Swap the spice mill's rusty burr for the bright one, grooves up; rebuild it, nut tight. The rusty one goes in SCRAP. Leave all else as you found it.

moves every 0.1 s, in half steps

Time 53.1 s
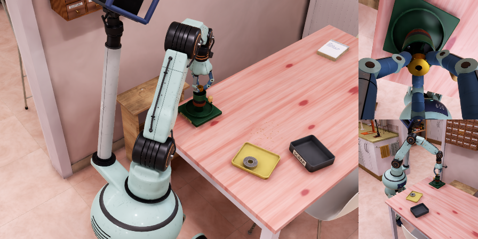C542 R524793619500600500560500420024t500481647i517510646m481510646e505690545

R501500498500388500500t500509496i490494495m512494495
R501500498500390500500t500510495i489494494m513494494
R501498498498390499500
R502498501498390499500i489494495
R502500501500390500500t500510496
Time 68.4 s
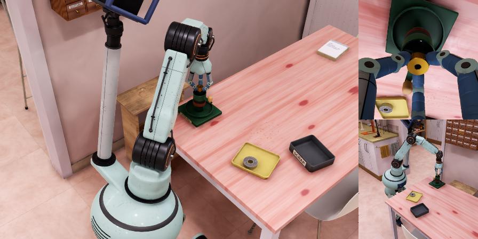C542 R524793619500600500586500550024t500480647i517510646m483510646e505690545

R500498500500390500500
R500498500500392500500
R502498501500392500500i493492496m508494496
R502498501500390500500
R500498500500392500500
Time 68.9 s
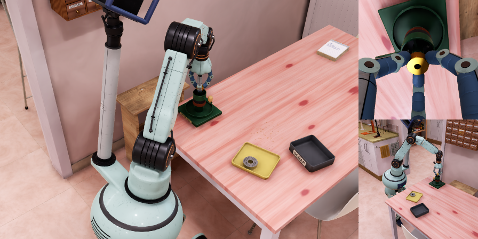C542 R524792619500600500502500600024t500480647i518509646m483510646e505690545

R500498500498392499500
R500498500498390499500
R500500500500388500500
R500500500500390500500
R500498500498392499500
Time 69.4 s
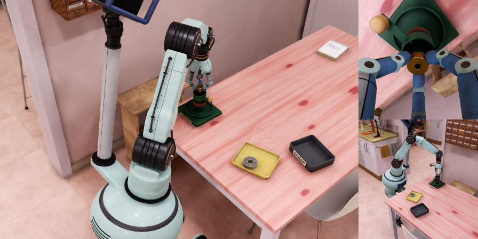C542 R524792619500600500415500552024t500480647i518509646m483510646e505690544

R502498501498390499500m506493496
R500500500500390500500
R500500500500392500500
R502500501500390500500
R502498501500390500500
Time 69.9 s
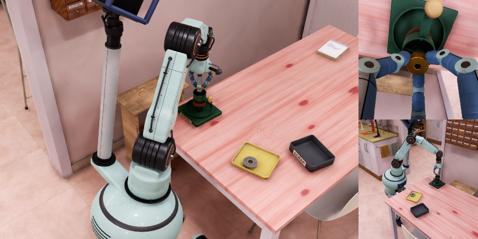C542 R524792618500600500411500454024t500480647i518509646m483510646e505690545

R502498501500392500500
R500498500500398500500
R500500500500436500500
R500500500500476500500
Rt500508497i495495497m504494498
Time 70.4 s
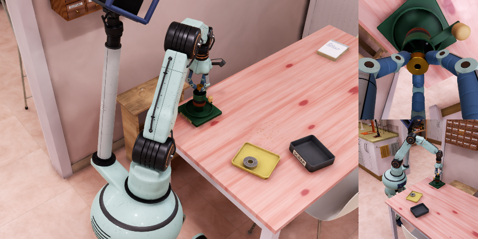C542 R524792618500600500453500412024t500480647i517509646m483510646e505690544

Rt500506497i496496498m502495499
hold
R499494502t500508497
R501486503t500508497
R502480501i496495497m504494497
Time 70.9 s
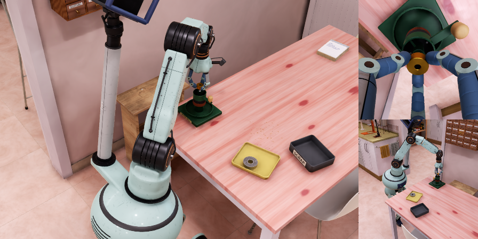C542 R524790619500600500453500412025t500480647i517510646m482510647e505689544

R501478498500502500500i495494497m505494497
R500474483500506500500t500506497i496495498m504495498
R500472464500510500500
R501480437500514500500t500508496i496494497m504494497
R503490414500518500500t500510496i495494497m506494497
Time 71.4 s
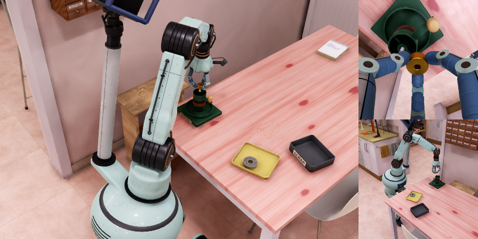C542 R525784608500600501445501416024t500480647i517509646m482509646e503685536

R502498403500522500500i494493496m507493496
R503502401498524499500t501509497i494493497
R501514407498524499500
R501532420498524499500
R503556437497524501500
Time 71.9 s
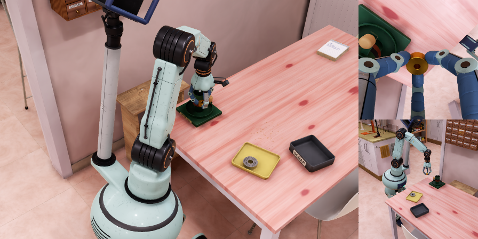C542 R525789584501600500428501431024t500479647i517509646m482509646e498678518

R502578452499524502500
R501592468500524500500
R501596479498522499500
R500594487498518499500
R500588494500514500500m505494497
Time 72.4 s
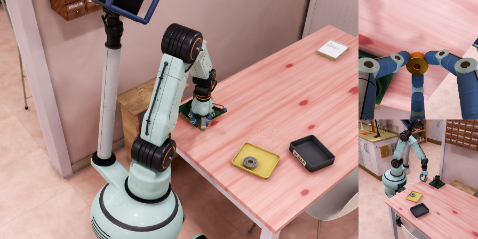C542 R525814577500600499415499447024t500479647i517509646m482509646e504682528

R499568497501508498500
R499548497501504498500
R500534500
R500522500t501508497i495495498m504495498
R500510500t501507497i497496498m503496498
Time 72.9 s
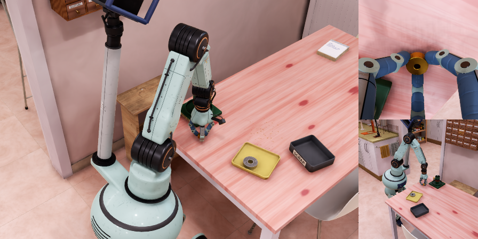C542 R525825577500600500414500449024t500479647i517509646m482509646e509687538

R500504500
Rt501508497
Ri496496498
Rt500506498i497497499m503496499
R500498500t500502499i499499499m501499499
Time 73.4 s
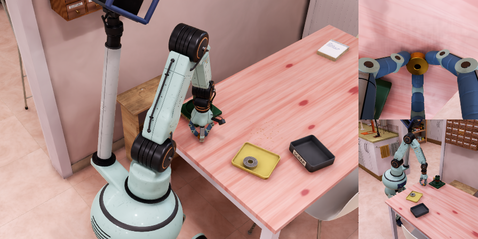C542 R525826577501600500414500449025t500479647i517510646m482509646e509688538

Rt500499500i501500500m499500500
R500498500t500497500i503501500m497501500
R500496500t500495500i505502500m496502500
R500488500t500483499i514508500m486509500
R500476500t500482499i516510500m485510500
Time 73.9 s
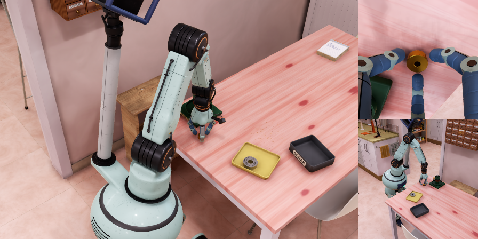C542 R525824577501600500414500449047t500467647i527514647m473515647e509687537

R500454500t500488499i512508500
R499432502500502500500
R500414506500506500500t500499500
R500404513500510500500
R500404525499512502500
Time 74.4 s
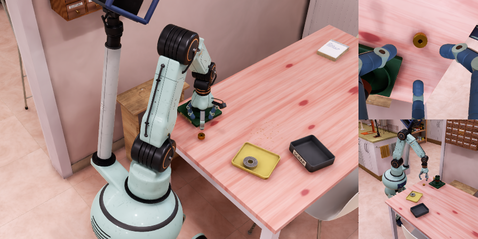C542 R525802579501600500411501454066t500459646i535520647m464520646e501680523

R500412542499516502500
R498432565500518500500
R498454584500520500500
R498480597499520502500
R498496601499520502500
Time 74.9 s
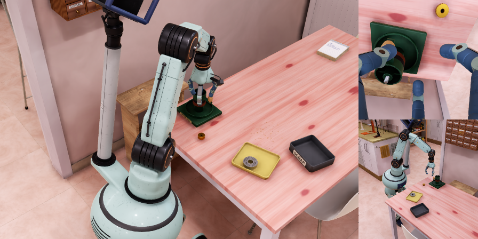C542 R525789600500600499405500470066t500459646i535521647m464520646e501681527

R497504599500520500500
R499504589503518499500
R499502570503514499500
R499502544502510501500
R498502523502506501500
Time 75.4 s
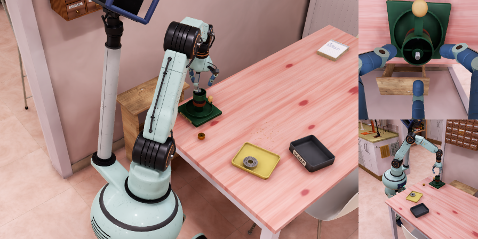C542 R524789618500600500401500483066t500459646i535521647m464520646e504689543

hold
hold
R501500498500500500500
R501502498
R500516500
R500534500
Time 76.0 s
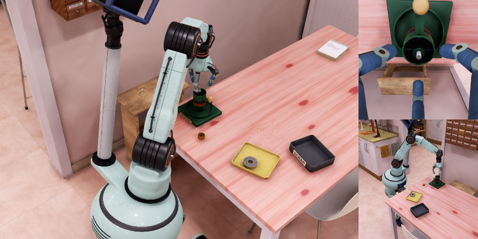C542 R524790619500600500401500484066t500459646i535521647m464520646e505689544

R502546501
R503548499
R500538500
R500528500
R500514500
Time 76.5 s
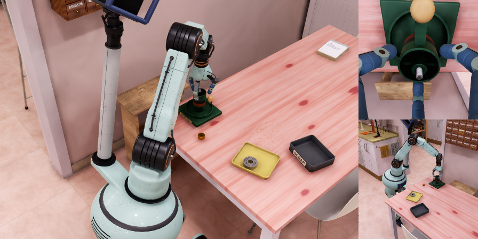C542 R525801619500600500401500484066t500459646i535521647m464520646e506692548

R500504500
hold
hold
Rt500504500i496498500m504498500
hold
Rt500504500i496497500m504498500
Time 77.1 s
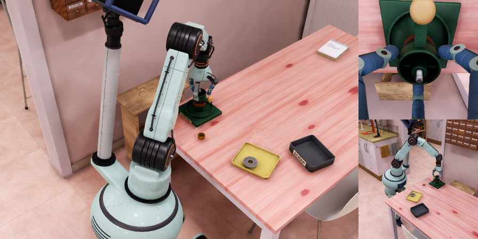C542 R525802619500600500401500484060t500462646i533519647m467519646e506692548

Rt500504500i496497500m504498500
Rt500504500i496497500m504498500
Rt500504500i500501500m500500501
Rt500501500i497499499m503498499
Rt500505498i491495497m509495497
Rt500509497i486491495m514492495
